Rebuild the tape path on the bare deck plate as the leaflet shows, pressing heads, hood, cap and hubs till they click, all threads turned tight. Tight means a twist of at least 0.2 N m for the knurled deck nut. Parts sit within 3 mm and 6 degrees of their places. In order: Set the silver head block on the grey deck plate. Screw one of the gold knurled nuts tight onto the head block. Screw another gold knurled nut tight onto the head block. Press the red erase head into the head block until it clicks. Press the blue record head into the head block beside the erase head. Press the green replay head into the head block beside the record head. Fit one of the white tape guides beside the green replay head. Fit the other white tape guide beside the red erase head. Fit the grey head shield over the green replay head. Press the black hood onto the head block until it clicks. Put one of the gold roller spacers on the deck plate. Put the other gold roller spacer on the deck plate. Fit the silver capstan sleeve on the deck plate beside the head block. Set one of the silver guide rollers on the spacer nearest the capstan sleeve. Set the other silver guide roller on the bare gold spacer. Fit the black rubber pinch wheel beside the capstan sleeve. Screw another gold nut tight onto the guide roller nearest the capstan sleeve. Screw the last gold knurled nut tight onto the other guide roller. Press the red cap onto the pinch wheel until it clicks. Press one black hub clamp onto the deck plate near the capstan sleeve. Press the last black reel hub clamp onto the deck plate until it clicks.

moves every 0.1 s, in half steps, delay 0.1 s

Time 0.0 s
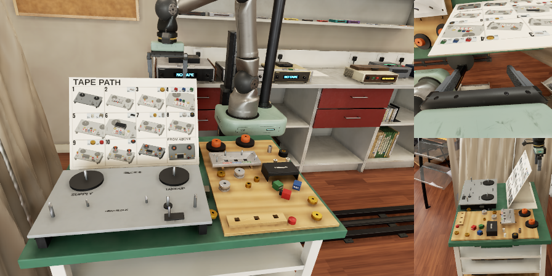C526 R465563495500600500402500482110e533484552

hold
R500494500
R500482500e500482500
R500466500e500464500
R500454500e500458500
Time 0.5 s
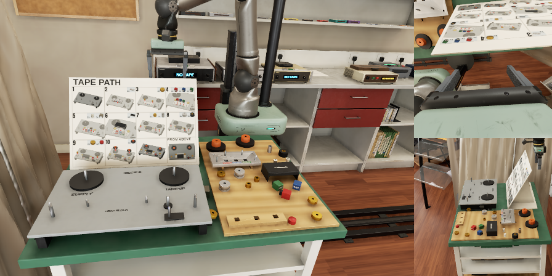C526 R465558495500600500402500482110e533480552

R500450500e502460501
R500454500e501460502
R500462500e500460500
R500464500e499460498
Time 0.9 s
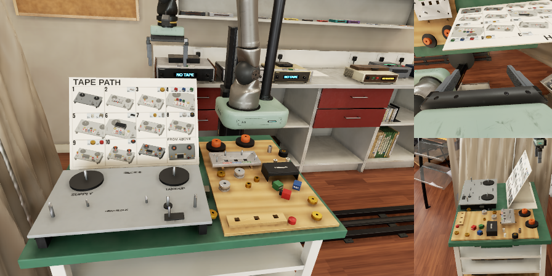C526 R465548496500600500402500483110e533471552

R502464499e499460498
R500474500e498460499
R500490500
hold
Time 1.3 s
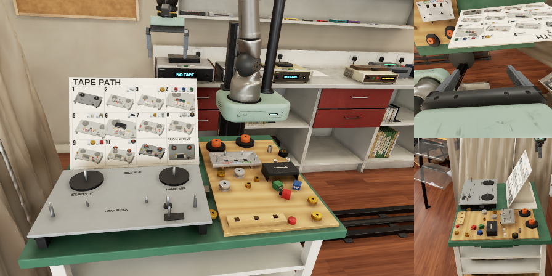C526 R465542495500600500402500482110e533464552

hold
hold
hold
R514498492500500500469
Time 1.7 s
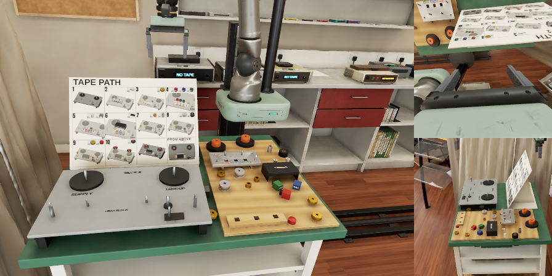C526 R465543495500600500402500482110e533464552

R534498480
R555500466
R572500454
R581500450
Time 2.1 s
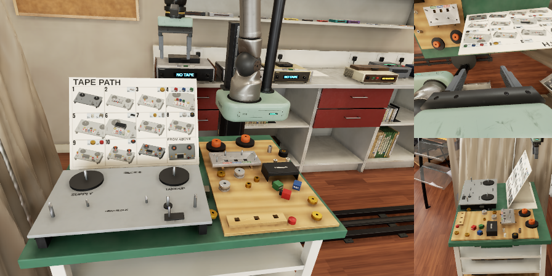C526 R474543490500600500402500483079e535463552

R585500449
R587500448
R587502448
R585516449
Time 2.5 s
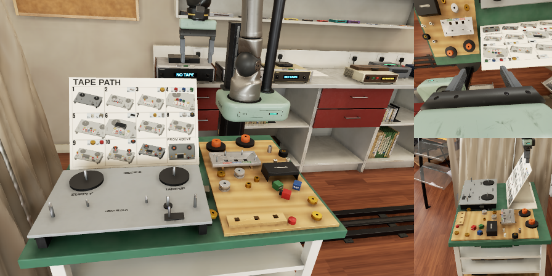C526 R496543477500600500402500483079e540463553

R579534450
R569554457500502500500
R560570464
R549580469
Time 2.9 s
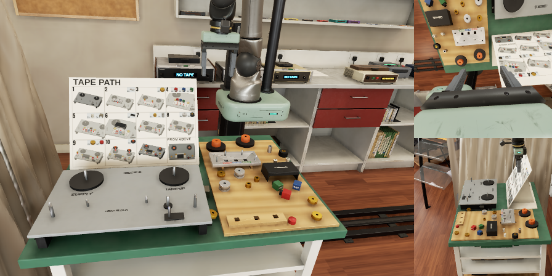C526 R510552468499600501401499483079e540463549

R542586473
R538590479
R534592480
R532594480
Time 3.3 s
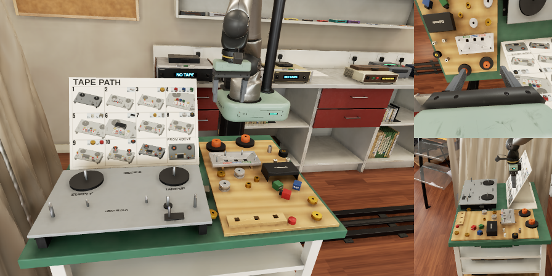C526 R519572462500600501401500484079e536466539

R530594481
R527590484e477526440
R521584488
R512566492
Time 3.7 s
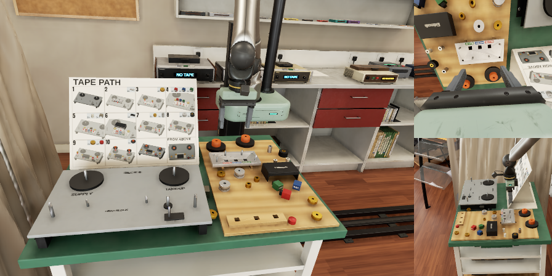C526 R526592458500600501401500484079e531471525

R507544496
R502522499
hold
hold
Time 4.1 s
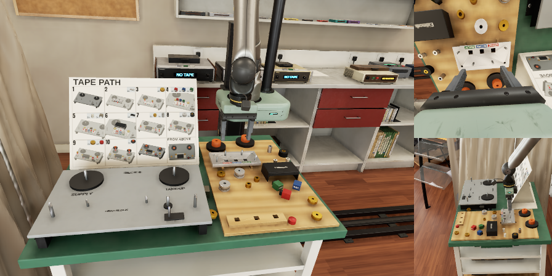C526 R527601458500600500401500483079e530475518

hold
R501514502
R501528502499500498500
R501538502
R499540502
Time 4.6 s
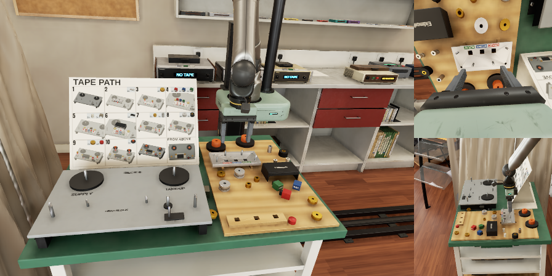C526 R527604458500600500401500483079e529476516

R501538502
R501534502
R500530500
R499526498
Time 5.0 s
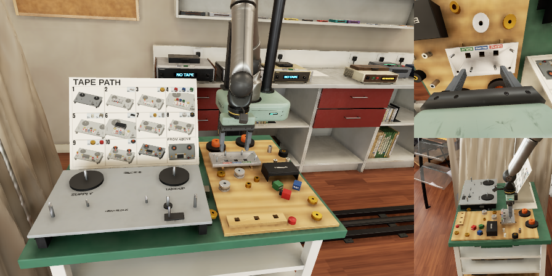C526 R527613458501600500401501483079e527480510

R500516500
hold
hold
hold
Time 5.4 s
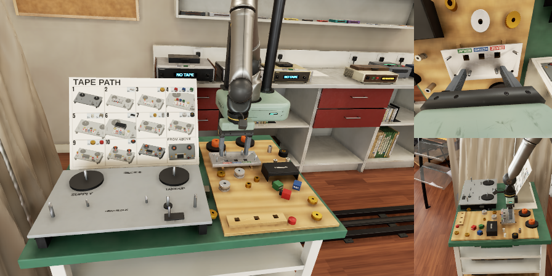C526 R527616458500600500401500483079e527482508

R499500498500500500474
hold
R500500500
hold
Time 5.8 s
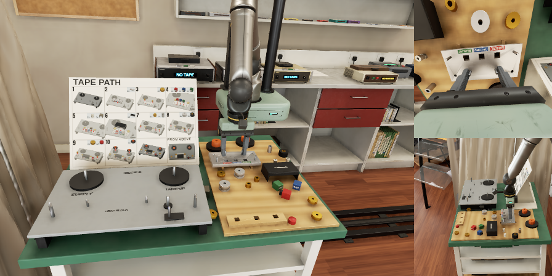C526 R527616458500600500401500483065e527482508

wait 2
R500486500
R500472500
R500460500
R501452498
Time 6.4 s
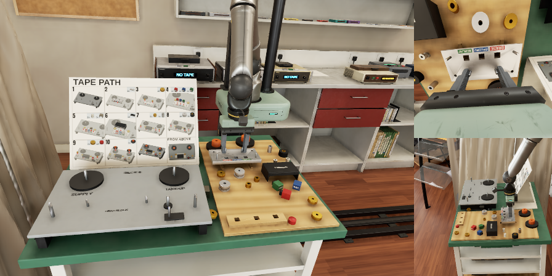C526 R527613458500600500401501484065e527480510

R499446490
R496446478
R493452460
R490460449
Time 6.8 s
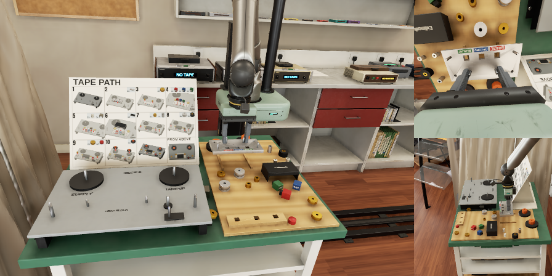C526 R527601455500600500401500483065e529476516

R491472455
R493480469
R498488484
hold
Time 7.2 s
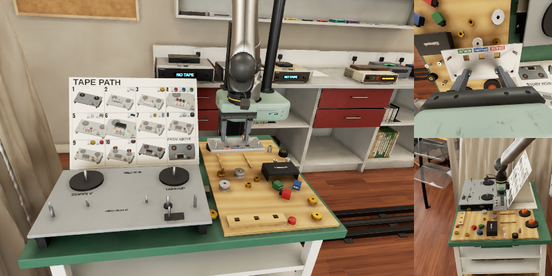C526 R525596446500600500401501483065e528477514

hold
hold
B500497500
B500489500
B500477500
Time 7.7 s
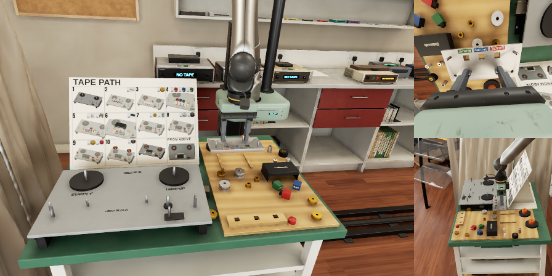C526 R524596446500600500401500483065e528478514

B500465499
B499455499
B499448499
B500442499
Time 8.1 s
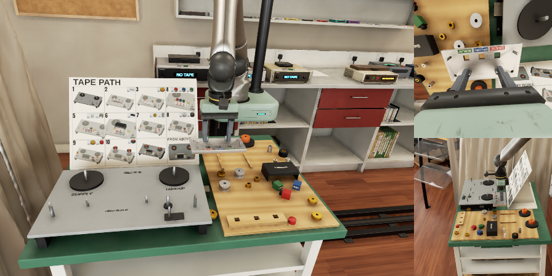C526 R504596443500600500401500484065e508477511

B500438499
B499437499
B499439499
B500443499
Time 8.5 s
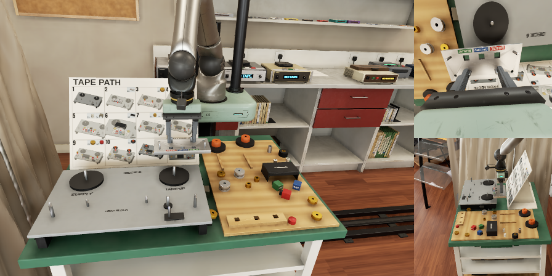C526 R479596439500600500401501484065e486478507

B500448499
B500456499
B500466500
B500477500
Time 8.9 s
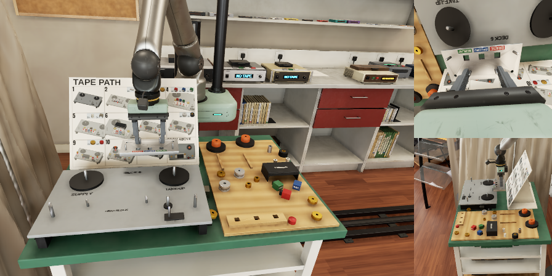C526 R457596435501600500401501484065e463478503

B500489500
hold
hold
hold
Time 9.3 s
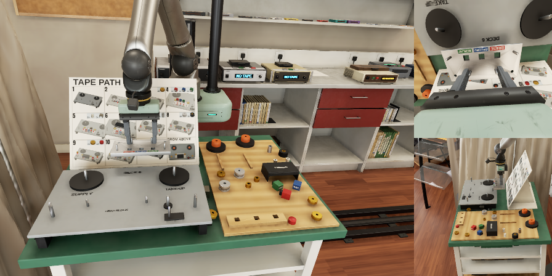C526 R453596434500600500401500484065e457478502

hold
hold
R499496498
R498496486
R497494468
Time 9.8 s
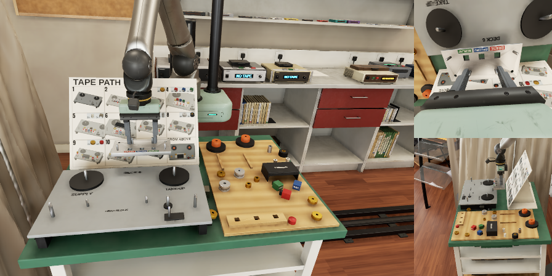C526 R453596434500600500401500484065e457478502

R496494445
R495492426
R493492414
R492492411
